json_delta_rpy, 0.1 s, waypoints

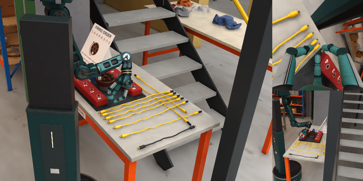R 124 -275 966, -35 51 -79, 50 81 31, 29, tips 0 -23 152, 20 11 152, -20 11 152. Base. Camera -1489 -390 1952, 87 -1 -50, 2 -100 6

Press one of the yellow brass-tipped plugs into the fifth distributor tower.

{"arm": {"position": {"x": -10.3, "y": 3.7, "z": -17.1}, "rotation": {"roll": 0.1, "pitch": 0.0, "yaw": -1.0}, "thumb": {"thumb_x": 0.0, "thumb_y": 0.4, "thumb_z": -0.5}, "index": {"index_x": 0.3, "index_y": 0.1, "index_z": 0.1}, "middle": {"middle_x": -0.3, "middle_y": 0.1, "middle_z": 0.1}}}
